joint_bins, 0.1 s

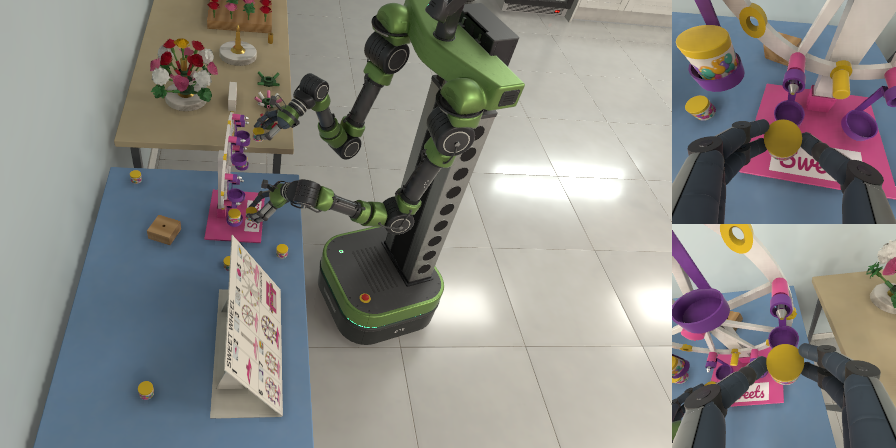R joints -14 13 143 11 -98 113, 552 -148 282, 70 -28 -66, -35 -93 3, 31, tips 0 -24 145, 12 24 146, -12 24 146. L joints -12 8 109 43 -77 73, 625 27 94, 72 -18 -67, -27 -96 -3, 31, tips 0 24 145, 12 -24 146, -12 -24 146. Torso joints 470. Base. Camera 1037 1303 1495, -34 -59 -73, -92 38 13

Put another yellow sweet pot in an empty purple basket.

128 128 128 128 128 128 34 128 128 128 128 128 128 128 128 128 128 128 128 128 128 127 32 128 128 128 128 128 128 128 128 128 128 128 128 128
